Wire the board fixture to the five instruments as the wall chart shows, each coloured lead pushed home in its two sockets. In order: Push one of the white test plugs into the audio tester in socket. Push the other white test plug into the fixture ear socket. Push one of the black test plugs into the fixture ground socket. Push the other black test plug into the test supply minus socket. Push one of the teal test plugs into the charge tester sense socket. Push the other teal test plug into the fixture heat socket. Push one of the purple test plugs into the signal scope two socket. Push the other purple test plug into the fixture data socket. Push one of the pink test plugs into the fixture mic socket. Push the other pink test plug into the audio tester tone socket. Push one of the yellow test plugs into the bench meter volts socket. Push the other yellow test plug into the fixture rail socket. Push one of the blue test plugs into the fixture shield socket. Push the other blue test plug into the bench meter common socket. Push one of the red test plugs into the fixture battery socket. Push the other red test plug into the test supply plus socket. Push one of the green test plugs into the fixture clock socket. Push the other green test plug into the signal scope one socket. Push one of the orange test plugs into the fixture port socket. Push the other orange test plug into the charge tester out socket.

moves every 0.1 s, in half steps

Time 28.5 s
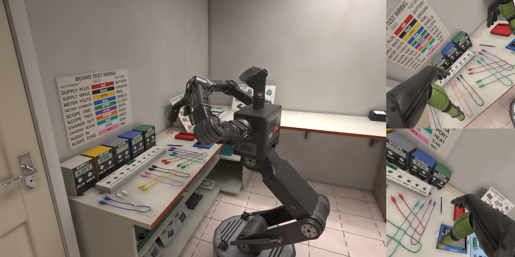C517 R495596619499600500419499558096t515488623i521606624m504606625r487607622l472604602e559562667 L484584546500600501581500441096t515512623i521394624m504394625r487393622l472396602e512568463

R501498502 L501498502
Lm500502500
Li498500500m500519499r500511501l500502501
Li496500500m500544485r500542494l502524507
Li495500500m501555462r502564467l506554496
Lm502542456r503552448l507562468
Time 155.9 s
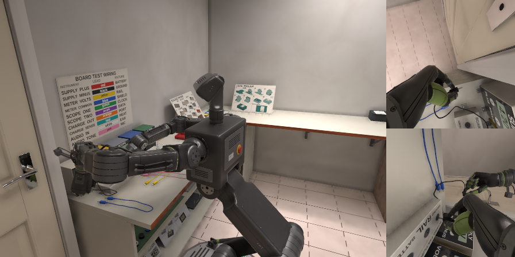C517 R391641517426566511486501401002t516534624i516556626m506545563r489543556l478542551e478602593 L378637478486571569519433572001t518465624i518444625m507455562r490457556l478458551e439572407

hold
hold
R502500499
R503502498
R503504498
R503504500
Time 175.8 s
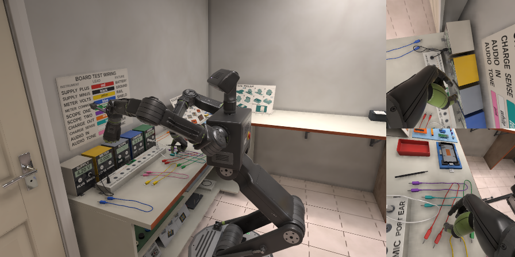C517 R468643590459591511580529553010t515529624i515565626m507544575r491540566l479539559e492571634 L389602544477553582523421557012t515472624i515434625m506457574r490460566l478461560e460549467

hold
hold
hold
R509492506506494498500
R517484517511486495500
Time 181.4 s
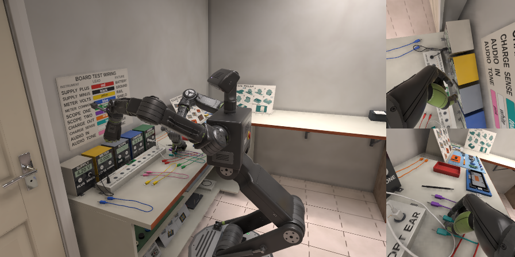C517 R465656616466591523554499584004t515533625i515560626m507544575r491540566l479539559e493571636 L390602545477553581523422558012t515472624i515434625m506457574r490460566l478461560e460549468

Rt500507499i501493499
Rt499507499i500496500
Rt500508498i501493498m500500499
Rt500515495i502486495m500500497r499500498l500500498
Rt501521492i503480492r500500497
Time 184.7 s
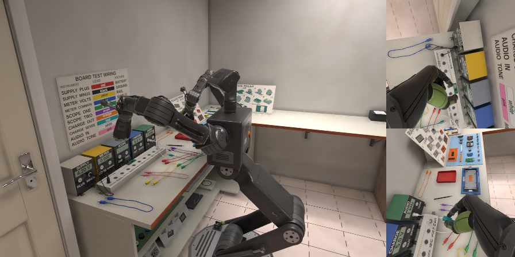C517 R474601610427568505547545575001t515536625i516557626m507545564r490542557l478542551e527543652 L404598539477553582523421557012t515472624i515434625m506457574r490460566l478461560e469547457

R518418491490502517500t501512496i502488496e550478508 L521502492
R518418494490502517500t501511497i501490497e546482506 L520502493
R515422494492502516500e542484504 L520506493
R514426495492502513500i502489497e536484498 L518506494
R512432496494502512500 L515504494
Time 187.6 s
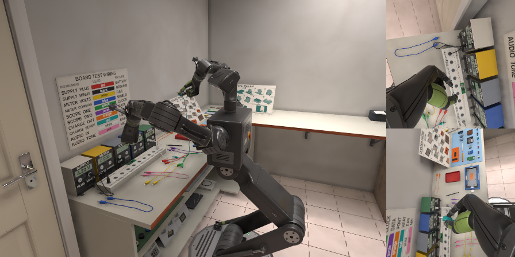C517 R481558606413550500537564568001t515536625i516558627m507545564r490542557l478542551e545534651 L414602535477553582523422558012t515472624i515434625m506457574r490460566l478461560e474550450

R501486502e500486500 L501486502e497488500
R501472502e500472500 L501472502e497474500
R503462500e500462500 L501462502e500462500
R501454502e502458499 L501454502e501458502
R501448502e500456497 L501446502e501456502
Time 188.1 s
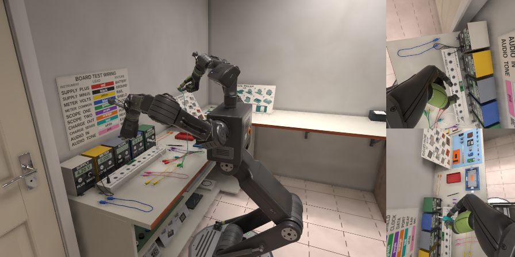C517 R481550606413550500536564568001t515536625i516558627m507545564r490542557l478542551e546526651 L413594535477553582523422558012t515472624i515434625m506457574r490460566l478461560e473542450

R501452502e499458498 L501452502e500458500
R503458500e500460500 L500458500e500460500
R503460500e500460500 L500458500e500460500
R501458502e500460500 L501456502e500460500
R501456502e500460500 L503456500e500460500
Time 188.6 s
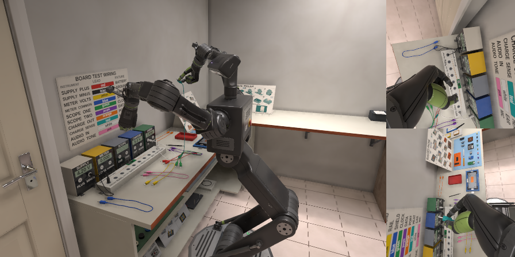C517 R481538606413550500537564568001t515536625i516558627m507545564r490542557l478542551e546515650 L413581535477553582523422558012t515472624i515434625m506457574r490460566l478461560e474531450

R501460502e500460500 L503460500e500460500
R503458500e500460500 L501458502e500458500
R504458502e500460500 L501458502e498460501
R504460502e500460500 L503458500e500460500
R503462500e500460500 L503460500e500460500
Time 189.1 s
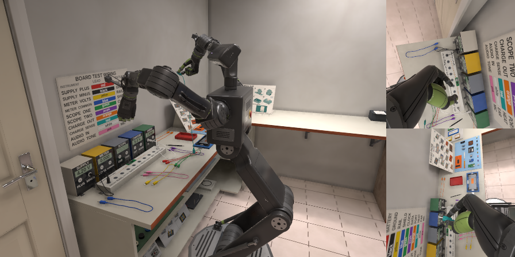C517 R481527606413550500537564568001t515536625i516558627m507545564r490542557l478542551e546504650 L413570535477553581523422558012t515472624i515434625m506457574r490460566l478461560e474520450

R503460500e500460500 L503460500e500460500
R503460500e500460500 L503460500e498460501
R503468500e500462503 L503466500e497462500
R503480500e500472503 L504480502e497472500
L504492502e497490500
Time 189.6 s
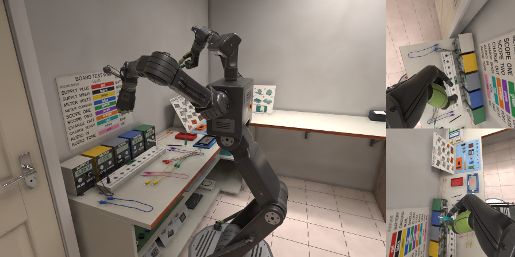C517 R481518606413550500536564568001t515536625i516558627m507545564r490542557l478542551e545494651 L413562535477553582523422558012t515472624i515434625m506457574r490460566l478461560e473510450

hold
R504496502 L503496500
hold
hold
hold
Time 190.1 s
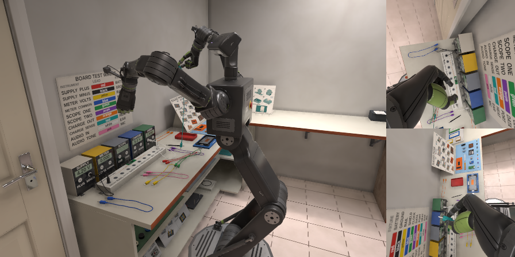C517 R481518606413550500537564568001t515536625i516558627m507545564r490542557l478542551e546493651 L413562535477553582523422558012t515472624i515434625m506457574r490460566l478461560e473510449

hold
hold
hold
hold
hold
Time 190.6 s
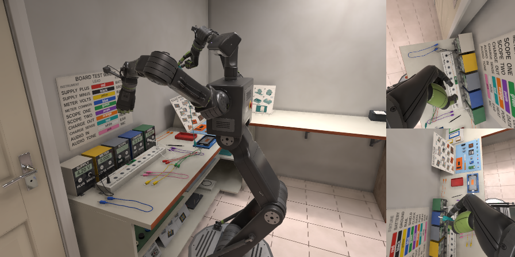C517 R481518606413550500537564568001t515536625i516558627m507545564r490542557l478542551e546493651 L413562535477553582523422558012t515472624i515434625m506457574r490460566l478461560e473510449

hold
hold
hold
hold
hold
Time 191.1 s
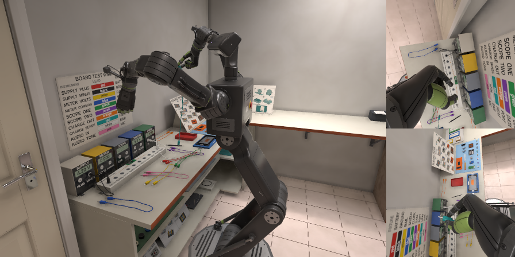C517 R481518606413550500537564568001t515536625i516558627m507545564r490542557l478542551e546493651 L413562535477553582523422558012t515472624i515434625m506457574r490460566l478461560e473510449

hold
hold
hold
hold
hold
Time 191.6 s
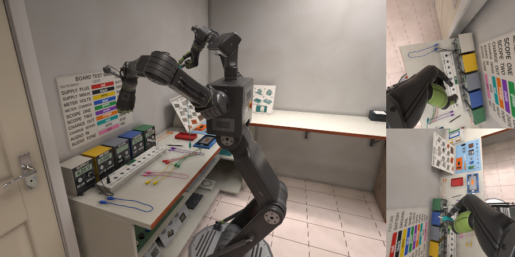C517 R481518606413550500537564568001t515536625i516558627m507545564r490542557l478542551e546493651 L413562535477553582523422558012t515472624i515434625m506457574r490460566l478461560e473510449

hold
hold
hold
hold
hold
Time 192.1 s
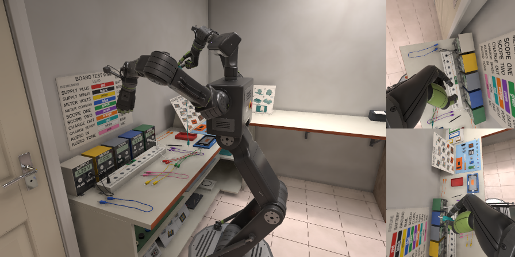C517 R481518606413550500537564568001t515536625i516558627m507545564r490542557l478542551e546493651 L413562535477553582523422558012t515472624i515434625m506457574r490460566l478461560e473510449

hold
hold
hold
hold
hold
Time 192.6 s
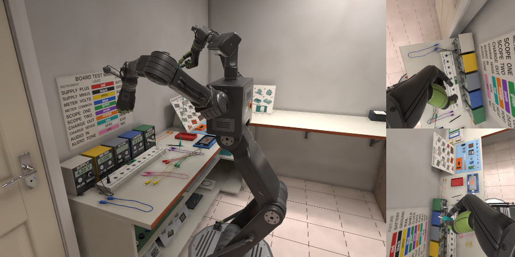C517 R481518606413550500537564568001t515536625i516558627m507545564r490542557l478542551e546493651 L413562535477553582523422558012t515472624i515434625m506457574r490460566l478461560e473510449

hold
hold
hold
hold
hold
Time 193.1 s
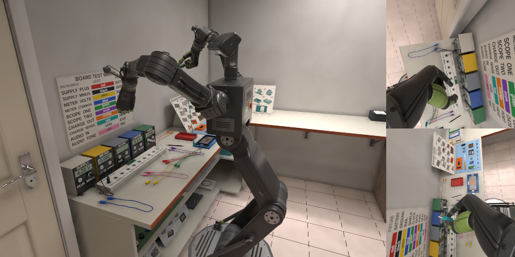C517 R481518606413550500537564568001t515536625i516558627m507545564r490542557l478542551e546493651 L413562535477553582523422558012t515472624i515434625m506457574r490460566l478461560e473510449

hold
hold
hold
hold
hold
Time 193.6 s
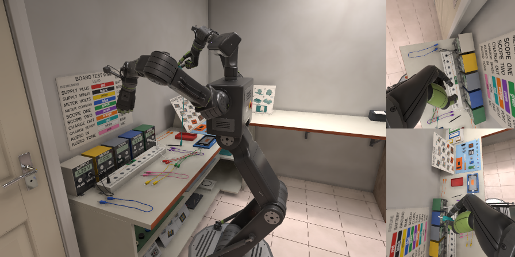C517 R481518606413550500537564568001t515536625i516558627m507545564r490542557l478542551e546493651 L413562535477553582523422558012t515472624i515434625m506457574r490460566l478461560e473510449

hold
hold
hold
hold
hold
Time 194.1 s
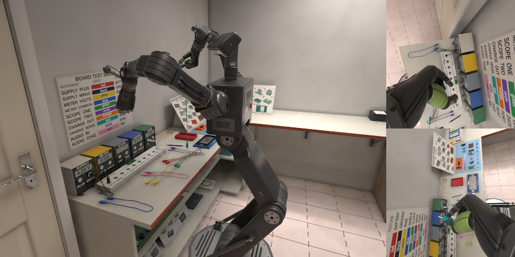C517 R481518606413550500537564568001t515536625i516558627m507545564r490542557l478542551e546493651 L413562535477553582523422558012t515472624i515434625m506457574r490460566l478461560e473510449

hold
hold
hold
hold
hold
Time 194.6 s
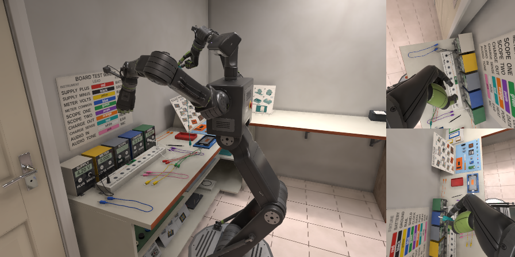C517 R481518606413550500537564568001t515536625i516558627m507545564r490542557l478542551e546493651 L413562535477553582523422558012t515472624i515434625m506457574r490460566l478461560e473510449

hold
hold
hold
hold
R500498500
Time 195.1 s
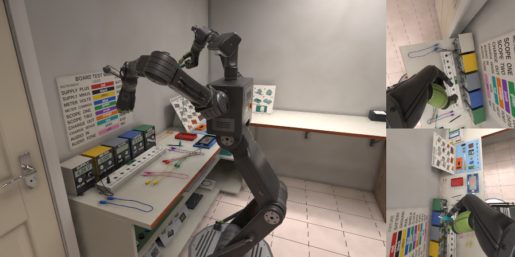C517 R481518606413550500537564568001t515536625i516558627m507545564r490542557l478542551e546493651 L413562535477553582523422558012t515472624i515434625m506457574r490460566l478461560e473510449

R495498496
R490498493
R484498492
R477496489
R471496487
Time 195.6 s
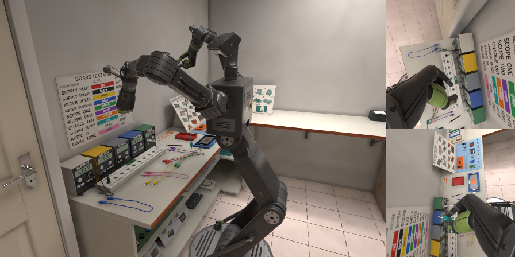C517 R476518604413550500537564568001t515536625i516558627m507545564r490542557l478542551e542493649 L413562535477553582523422558012t515472624i515434625m506457574r490460566l478461560e473510449

R463496483
R457496479
R452496478498498501500e467492472
R447496475e465494469
R440496472500498500500i502487496e456498463
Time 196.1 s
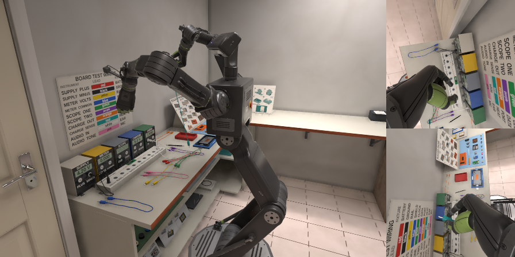C517 R462517598413550499536564567001t515536625i516558627m507545564r490542557l478542551e532491641 L413562535477553581523422558012t515472624i515434625m506457574r490460566l478461560e473510449

R433500470500496500500e452502461
R430504469498496501500t502511497e452504461
R430508469498496501500t503513496i502486495e449508461
R436514470498494501500t503515495i502485494m500500499e453512463
R443520470497492500500t503517495i502483494r500501499e456514468
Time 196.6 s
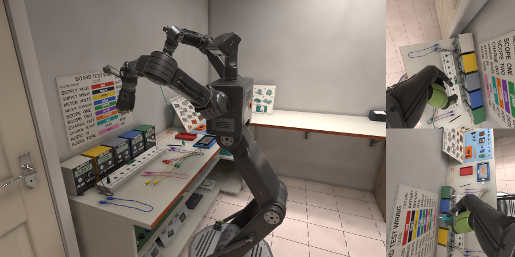C517 R442519589414551495534564568001t515535625i517557626m507545564r490542557l478542551e519492630 L413562535477553581523422558012t515472624i515434625m506457574r490460566l478461560e473510449

R454524471497492500500t502518494i502482493
R465528473498492501500t502516495i502484494
R478536474499492498500t502514495i502485494
R487538472499492498500t502510497i502489496
R500538473497492500500
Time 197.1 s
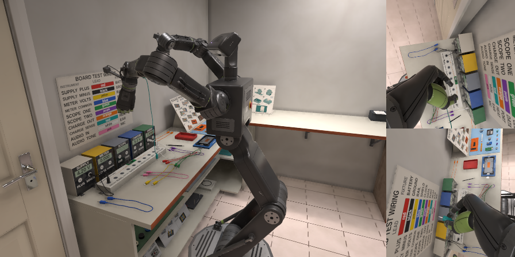C517 R433527582416552489531565569001t515536625i516557626m507545563r490543556l478542551e510497625 L413562535477553582523422558012t515472624i515434625m506457574r490460566l478461560e473510449

R513540473497490500500m500500501r500500501
R527540473497490500500e496504501
R537540473498492497500
R549536472498492497500t502512497i502488496
R559534469498492497500t502511497i502489497
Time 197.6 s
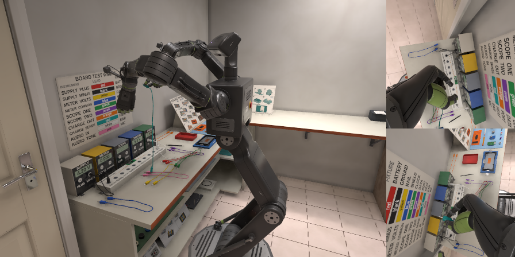C517 R440540572418553480526566571001t515535625i516557626m507545564r490543557l478542551e509498626 L413562535477553582523422558012t515472624i515434625m506457574r490460566l478461560e473510449

R566532469498492497500i502488496
R572530467498492497500t502513496i502486495r500500499e509490498
R577526466498492497500t502515495i502485494m500500499e511486492
R578522465499492498500t501517495i502484494e509488488
R577522466499492498500t502518494i503482493e507488485
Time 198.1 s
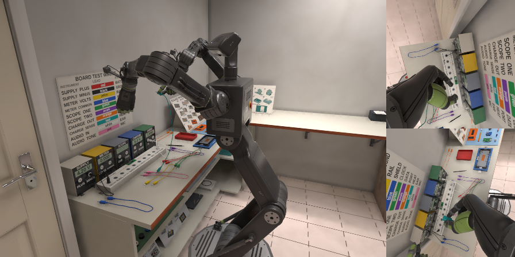C517 R459549562420554473521567571001t515536625i516557626m507545563r490543556l478542551e511496625 L413562535477553582523422558012t515472624i515434625m506457574r490460566l478461560e473510449

R577524466498492497500t502516494i503484494e504488482
R574528468498492497500t502518494i503482493e500490480
R570534471498492497500t502519493i503480492e498492477
R563538474498492497500t502517494i503483493e495494474
R559542476498490497500t502518494i503481493
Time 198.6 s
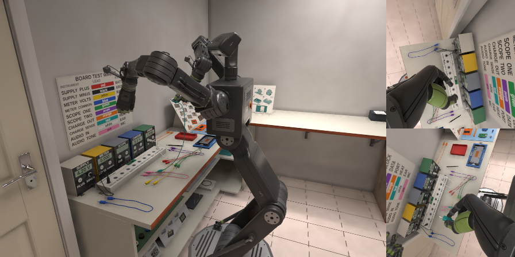C517 R478558553424555466517568571000t515536625i516557626m507545563r490543556l478542551e511493619 L413562535477553582523422558012t515472624i515434625m506457574r490460566l478461560e473510450

R547538483499492498500t502517495i503483494
R522522493t501512497i502488496
R507506500t501510497i502489496
R502498503499500498500
hold
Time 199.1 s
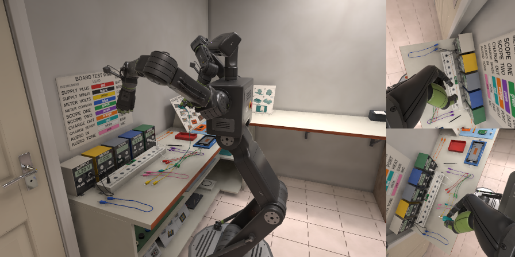C517 R484563551426556463516568572001t515535625i516557626m507545563r490543556l478542551e510493616 L413562535477553582523422558012t515472624i515434625m506457574r490460566l478461560e473510450

R503498500m500500501
hold
hold
hold
hold
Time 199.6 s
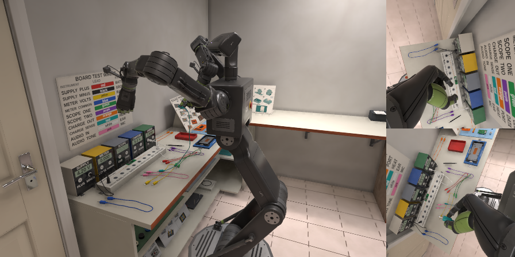C517 R484563550426556463516568572001t515535625i516557626m507545564r490543556l478542551e510493615 L413562535477553582523422558012t515472624i515434625m506457574r490460566l478461560e473510450

hold
hold
hold
hold
hold
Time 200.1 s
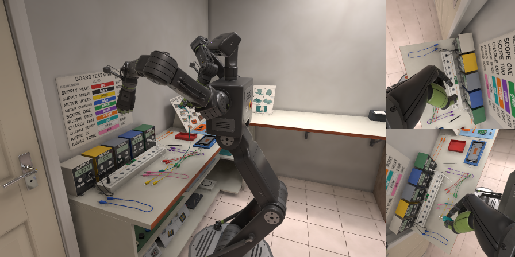C517 R484563550426556463516568572001t515535625i516557626m507545564r490543556l478542551e510493616 L413562535477553582523422558012t515472624i515434625m506457574r490460566l478461560e473510450

R504502502 L503500500
R504512502e502514499 L503510500e500514500
R503524500e502528499 L504524502e500528500
R503536500e500538500 L504536502e500540500
R503544500e498542497 L504542502e499544498
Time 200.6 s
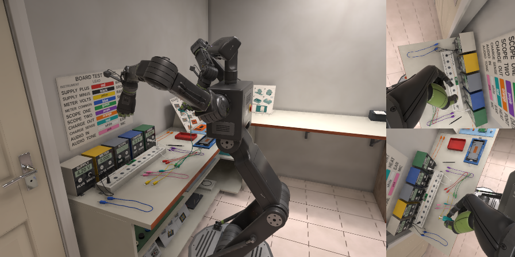C517 R484569550426556463516568571001t515535625i516557626m507545564r490543556l478542551e510499615 L413567535477553582523422558012t515472624i515434625m506457574r490460566l478461560e473515450

R502550503e495546496 L503550500e497546500
R502544503e496544498 L501544502e499544498
R501538502e499540498 L501538502e500542500
R503538500e500540497 L503536500e502540499
R504540502e500540497 L504538502e502542499
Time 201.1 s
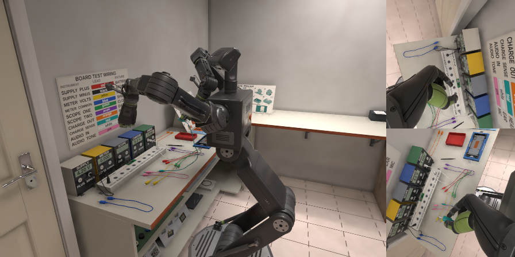C517 R483582550426556463516568571001t515535625i516557626m507545564r490543556l478542551e509510615 L413580535477553582523422558012t515472624i515434625m506457574r490460566l478461560e473527450

R504540502e500540500 L504538502e500542500
R503538500t501512496i501490497r500500501e500540500 L503538500e499542498
R501538502e499540498 L501538502e499542498
R501536502e500540500 L501536502e500540500
R502538503e500540500 L501536502e502540499
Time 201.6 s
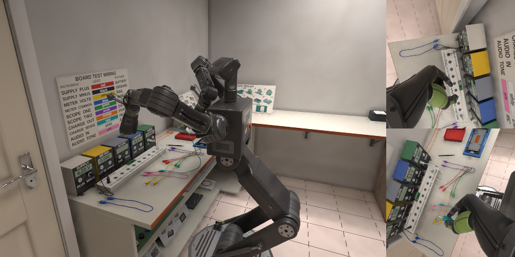C517 R483593550426556463516568572001t514536625i516558626m507545564r490543557l478542551e509522615 L413591535477553582523422558012t515472624i515434625m506457574r490460566l478461560e473538450

R504536502e500540500 L503536500e502542499
R503538500t502510497i502488496e499540498 L503536500e499542498
R501536502e499540498 L501536502e500540500
R501530502e504538502 L501530502e500538500
R501518502e505530504 L502518503e503532500
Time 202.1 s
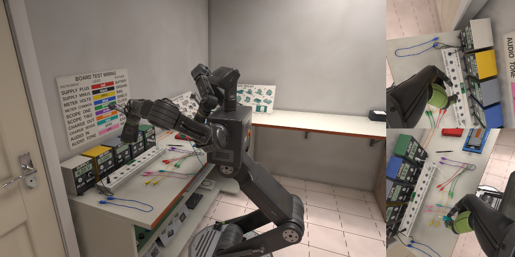C517 R484603551426556463516568572001t515536625i516558626m507545564r490543557l478542551e510532615 L413602535477553582523422558012t515472624i515434625m506457574r490460566l478461560e473549450

hold
hold
hold
hold
hold
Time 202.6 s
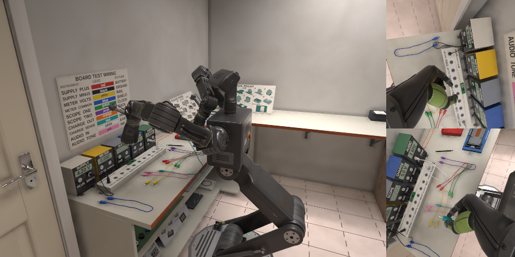C517 R484604550426556463516568572001t515536625i516558626m507545564r490543557l478542551e510534616 L413602535477553582523422558012t515472624i515434625m506457574r490460566l478461560e473550450

hold
Re484514502
Re471528504
Re468532504
hold
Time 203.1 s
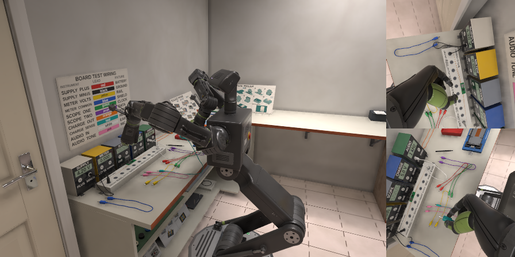C517 R484604551426556463516568572001t515536625i516558626m507545564r490543557l478542551e505539617 L413602535477553582523422558012t515472624i515434625m506457574r490460566l478461560e473550450

R500496503
R498492501e508490501
R495488504498500501500
R491482504
R489478505498502501500
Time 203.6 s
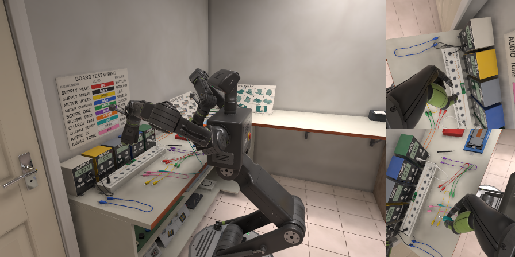C517 R482601551425555463516569571001t515536625i516558626m507545564r490543557l478542551e506538618 L413602535477553582523422558012t515472624i515434625m506457574r490460566l478461560e473550450

R485472506497502502500
R482466506495502504500
R479460508495502504500
R474454509495502504500
R472448508494504505500
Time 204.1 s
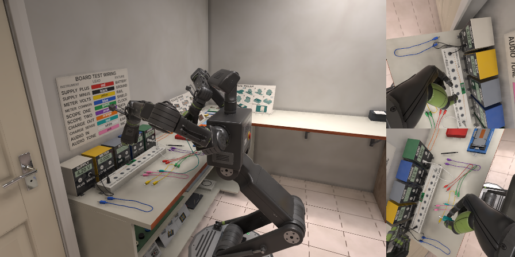C517 R476592553423552462515572568001t515536625i516558626m507545564r490543557l478542551e508538623 L413602535477553582523422558012t515472624i515434625m506457574r490460566l478461560e473550450

R468444511492504506500
R465440513492504506500
R463434514490504507500e517492517
R462430513490506507500e518490514
R463426514489506508500e514494509
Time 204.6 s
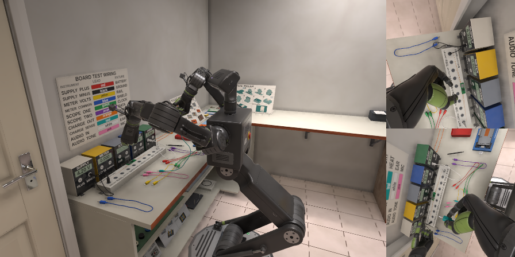C517 R465572556419544462514578560001t515536625i516558626m507545564r490543557l478542551e512537629 L413602535477553582523422558012t515472624i515434625m506457574r490460566l478461560e473550450

R465426513489506508500t501511497e510496507
R465424513489506508500e510494503
R465424510489506508500e509492498
R468424511489506508500t501511497e508490494
R470426510490504507500t501513496i502487496r500500499e507490490
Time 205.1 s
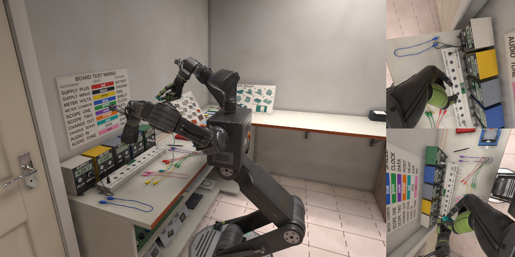C517 R455551559414535462512585551001t514536625i516557626m507545564r490543557l478542551e515535629 L413602535477553582523422558012t515472624i515434625m506457574r490460566l478461560e473550450

R473428510492504506500t501511497i502489497m500500499e505490486
R476432508492504506500e505488484
R478438507492504506500m500499500
R482446506494504505500
R485450506495502504500
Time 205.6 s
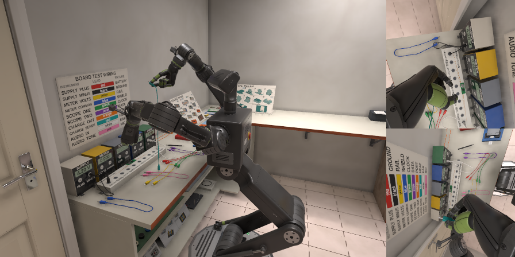C517 R448534561412529463510589545000t514536625i516558627m507544564r490543556l478542551e516533625 L413602535477553582523422558012t515472624i515434625m506457574r490460566l478461560e473550450

R488456504495502504500t502511497
R490462503496502505500
R492468503t503511497
R495474504
R497480502
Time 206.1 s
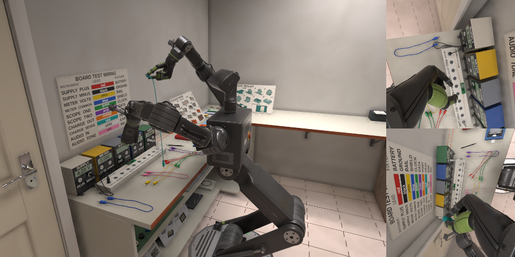C517 R445526561411526463509590543000t514536625i516558627m507544564r490543556l478542551e516531620 L413602535477553582523422558012t515472624i515434625m506457574r490460566l478461560e473550450

R498486501
R501492502
hold
hold
hold
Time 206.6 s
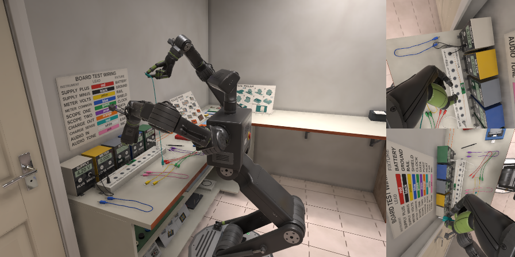C517 R445524561411526463508590543000t514536625i516558627m507544564r490543556l478542551e516531619 L413602535477553582523422558012t515472624i515434625m506457574r490460566l478461560e473550450

hold
hold
hold
hold
hold
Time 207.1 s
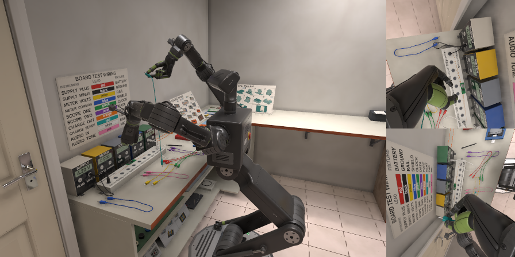C517 R445524561411526463508590543000t514536625i516558627m507544564r490543556l478542551e516531619 L413602535477553582523422558012t515472624i515434625m506457574r490460566l478461560e473550450

hold
hold
hold
hold
hold
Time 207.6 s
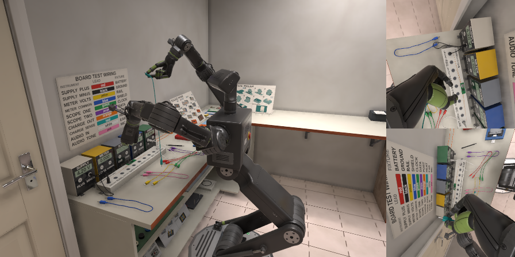C517 R445524561411526463508590543000t514536625i516558627m507544564r490543556l478542551e516531619 L413602535477553582523422558012t515472624i515434625m506457574r490460566l478461560e473550450

hold
hold
hold
hold
hold
